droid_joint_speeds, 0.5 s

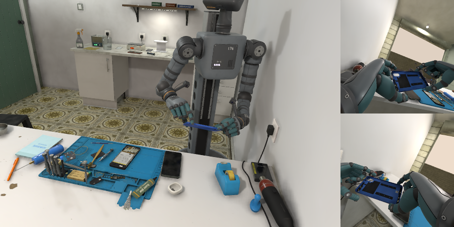R joints -21 20 25 130 59 -46 -13, 412 -237 125, 54 33 -77, 81 2 58, 42, tips 15 9 124, 15 87 125, 6 45 63, -10 42 56, -22 42 51. L joints 0 -1 -26 90 114 -23 -59, 425 -126 101, 21 -96 -20, -83 -6 -56, 56, tips 15 2 124, 15 -95 125, 6 -43 75, -10 -40 66, -22 -39 60. Torso joints 565. Camera 1206 -467 558, -88 17 -43, 16 99 5

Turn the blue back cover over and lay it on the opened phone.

[0.00, 0.00, 0.00, 0.00, 0.00, 0.00, 0.00, 0.72, 0.000, 0.000, 0.000, 0.000, 0.000, 0.000, 0.000, 0.000, 0.000, 0.000, 0.000, 0.000, 0.000, 0.000, 0.000, 0.00, 0.00, 0.00, 0.00, 0.00, 0.00, 0.00, 0.70, 0.002, -0.035, 0.000, 0.002, 0.036, 0.000, 0.000, 0.000, -0.004, 0.000, 0.000, -0.003, 0.001, 0.000, -0.004, 0.000]
